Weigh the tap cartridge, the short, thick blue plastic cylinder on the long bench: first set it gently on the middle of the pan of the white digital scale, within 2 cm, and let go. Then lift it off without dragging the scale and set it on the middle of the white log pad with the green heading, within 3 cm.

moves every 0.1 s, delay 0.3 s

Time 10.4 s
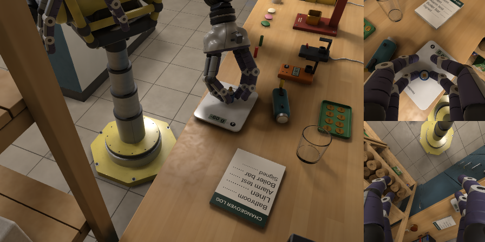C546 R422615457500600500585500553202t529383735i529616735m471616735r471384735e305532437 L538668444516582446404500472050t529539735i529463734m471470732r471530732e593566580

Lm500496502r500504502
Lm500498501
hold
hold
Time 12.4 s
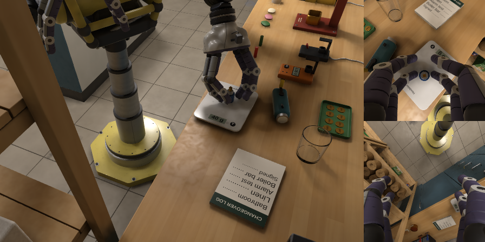C546 R422615457500600500585500553202t529383735i529616735m471616735r471384735e305532437 L538668444516582446404500472036t529529735i529468734m471468734r471532735e593566580

Lt500492497i500511496m500512496r500488496
Lt500488495i500517494m500519493r500481493
Lt500490496i500514495m500519493r500481493
Lt500495499i500507498m500517494r500483494
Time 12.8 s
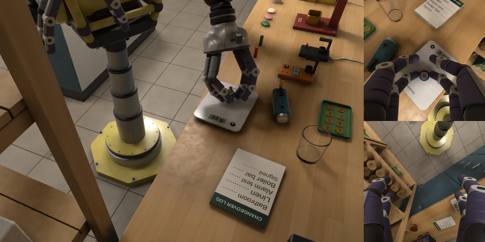C546 R422615457500600500585500553202t529383735i529616735m471616735r471384735e305532437 L538668444516582446404500472022t529524733i529476733m471472734r471528734e593566580

L500497500t500511505i500487506m500501501r500499501
L500492500499499500500t500512505
L500485501
L499480501m500503500r500497500e496489506
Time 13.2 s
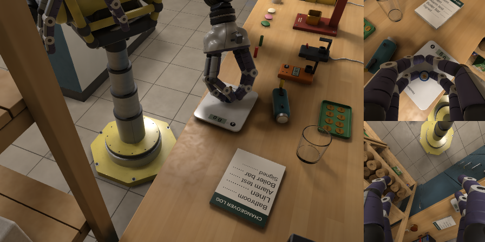C546 R422615457500600500585500553202t529383735i529616735m471616735r471384735e305532437 L538667444516582446404500472006t529517731i529486730m471473734r471528734e593566580

L500479500r500496499
L500482499m500504500
L500488499m500504499r500495499
L500495500
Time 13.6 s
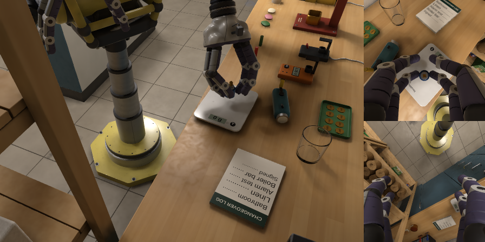C546 R422615457500600500585500553202t529383735i529616735m471616735r471384735e305532437 L538661444516582445404500472026t529526734i529474735m471472735r471529736e592564582

Lm500505498r500495498
Lr500494498
Lm500505498
Lm500506498r500494498
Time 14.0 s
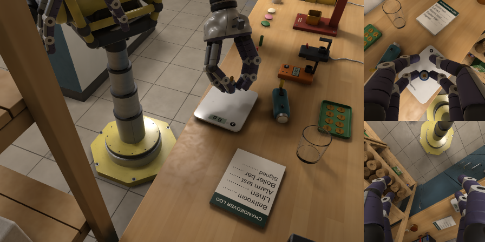C546 R422615457500600500585500553202t529383735i529616735m471616735r471384735e305532437 L538656444516582445404500472027t529526734i529474735m471472736r471528736e592562583

L500500499
L501500492r500493498
L501499482m500507498
L502499469r500493497
L502499458m500507497e487501469
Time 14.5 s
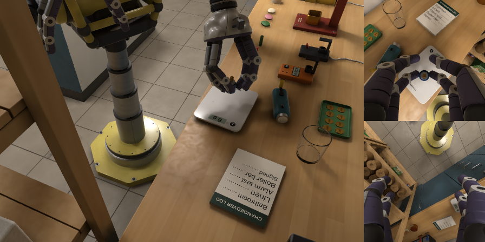C546 R422615457500600500585500553202t529383735i529616735m471616735r471384735e305532437 L538656444516582445404500471027t529526734i529474735m471472735r471528735e592562583

L503500452m500508497r500492497e484502465
L503499447499501499500e484506463
L503498446e484509462
L504498447e483510464
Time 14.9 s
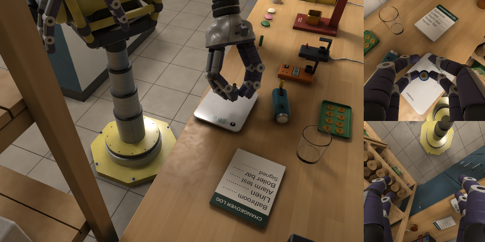C546 R422615457500600500585500553202t529383735i529616735m471616735r471384735e306532437 L539656431516582446404500471027t529526734i529474735m471472735r471528735e588563574

L504498447m500509497e482511465
L504499446r500491497e481513465
L504499445e479514464
L503501447
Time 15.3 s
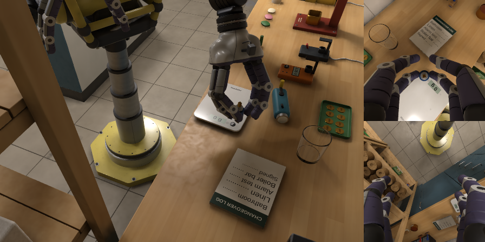C546 R422615457500600500585500553202t529383735i529616735m471616735r471384735e306532437 L540656408516583447404500472027t529526734i529474735m471472735r471528735e580566556

L504503446m500509497r500490497
L504506447m500510497
L504510453
L503513459
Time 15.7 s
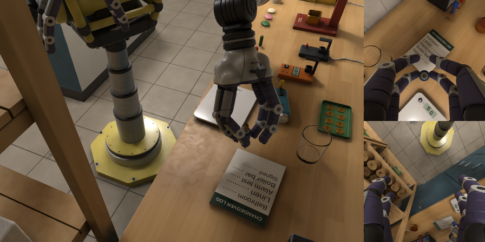C546 R422615457500600500585500553202t529383735i529616735m471616735r471384735e306532437 L542656385515584447404500473027t529526734i529474735m471472735r471528735e570573539

L503517470r500489497
L502519480
L502517489496500498500m500511497
L500514495r500489497
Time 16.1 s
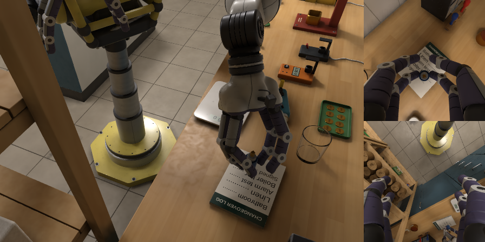C546 R422615457500600500585500553202t529383735i529616735m471616735r471384735e306532437 L543661362515584447404500473027t529526734i529474735m471472735r471528735e556587521

L501509499
L500506500r500488497
L500503500
Lm500512497
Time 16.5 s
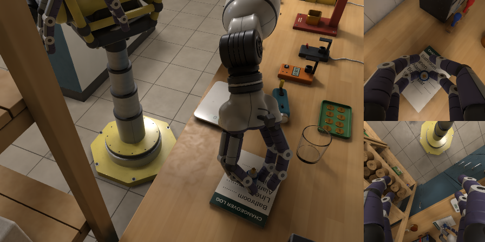C546 R422615457500600500585500553202t529383735i529616735m471616735r471384735e305532437 L544668358516582445404500473027t529526734i529474735m471473735r471528735e556590519

Lr500488496
hold
Lm500513496
Lt500506500i500494500m500507496r500493496
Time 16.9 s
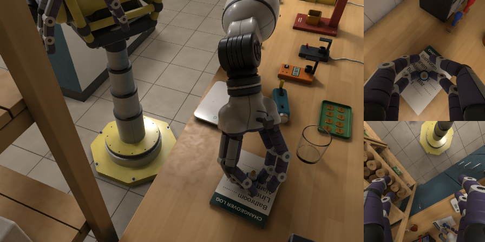C546 R422615457500600500585500553202t529383735i529616735m471616735r471384735e305532437 L544669358516582444404500473027t529526734i529474735m471472735r471527735e556591519

Lt500518500i500482500m500493497r500507497
Lt500520500i500479500m500485497r500515497
Lm500482498r500518498
Lm500486501r500515501
